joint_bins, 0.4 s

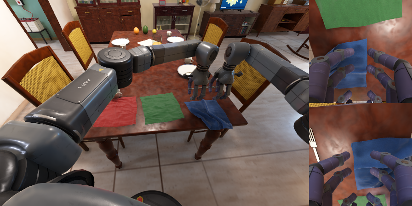R joints 87 16 -89 36 -93 87 -5, 802 -118 858, 0 0 -100, -91 -42 0, 46, tips 22 -33 176, 22 32 176, -22 33 176, -22 -33 176. L joints 91 13 -98 48 -84 84 60, 744 7 857, 0 0 -100, 91 42 0, 29, tips 22 24 176, 22 -24 176, -22 -24 176, -22 24 176. Torso joints 551. Camera 125 29 1374, 64 25 -72, 36 -93 0

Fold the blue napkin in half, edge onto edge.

120 121 127 114 127 119 112 60 128 133 128 128 124 128 128 124 128 128 133 128 120 125 126 122 125 120 129 49 128 128 128 128 128 128 128 128 128 128 128 128 128
